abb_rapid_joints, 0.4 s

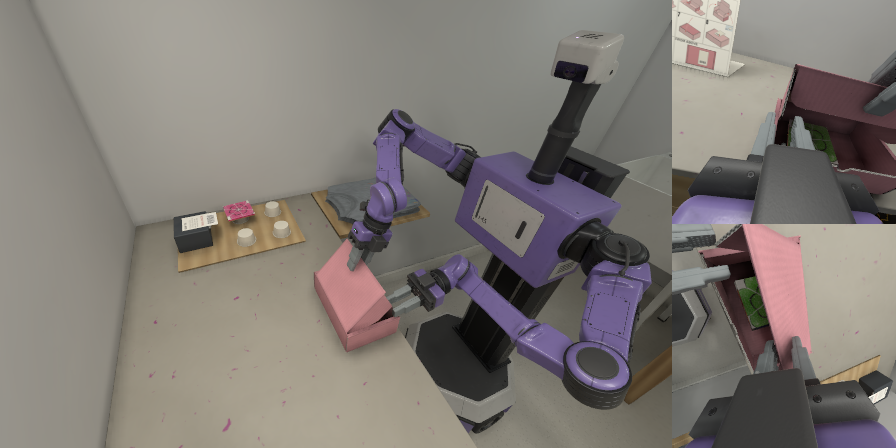R joints 121 21 66 91 -53 -84 -1, 567 -50 979, 32 0 -95, 95 0 32, 24. L joints 75 36 79 128 -152 -116 139, 520 71 928, 98 4 -18, 4 -100 4, 25. Torso joints 673. Base. Camera 864 459 1562, -33 -72 -61, -92 39 3
T_ROB_R: MoveAbsJ [121.1,21.3,66.1,90.6,-53.4,-84.1,-0.9], vmax, fine, tool0;
T_ROB_R: g_MoveTo 23.8;
T_ROB_L: MoveAbsJ [75.4,36.5,79.4,127.9,-151.6,-116.0,139.5], vmax, fine, tool0;
T_ROB_L: g_MoveTo 25.2;
Set_torso [673.0];
Set_base [0.0,0.0,0.0];

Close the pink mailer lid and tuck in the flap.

T_ROB_R: MoveAbsJ [124.2,23.5,61.0,105.0,-73.5,-73.9,12.5], vmax, fine, tool0;
T_ROB_R: g_MoveTo 22.7;
T_ROB_L: MoveAbsJ [70.3,41.6,87.3,133.7,-140.9,-125.9,141.6], vmax, fine, tool0;
Set_base [-0.1,0.0,0.0];
